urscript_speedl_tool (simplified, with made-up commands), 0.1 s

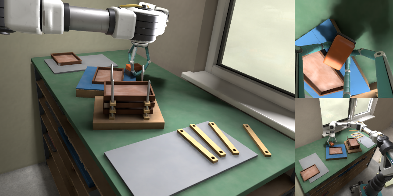R -28 434 1152, -11 99 4, 54 9 -83, 36, tips 0 -42 199, 5 15 194, -4 15 194. Base. Camera 1290, 4 44 90, 100 -8 0

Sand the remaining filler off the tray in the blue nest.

speedl(in_tool([0.045, 0.006, -0.003, 0.00, -0.04, 0.13]), a=5)
rq_move(225)
set_thumb([0.000, 0.000, 0.000])
set_index([0.000, 0.000, 0.000])
set_middle([0.000, 0.000, 0.000])
set_base([0.001, 0.000, 0.01])
